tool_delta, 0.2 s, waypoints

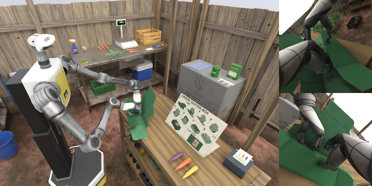R -35 894 992, 38 92 8, 90 -39 18, 48, tips 14 23 132, 25 88 135, 6 88 135, -12 88 131. L -26 929 1075, 3 99 -11, -18 11 98, 14, tips 16 -35 134, 24 -65 135, 7 -65 135, -12 -66 131. Base. Camera 1822, 0 57 82, 100 0 0

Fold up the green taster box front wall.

R500500520498499501508t498491504i500500500m500501500r500500500 L501502512501502500508t499506502i500500500m500501499r500500500 B501500500
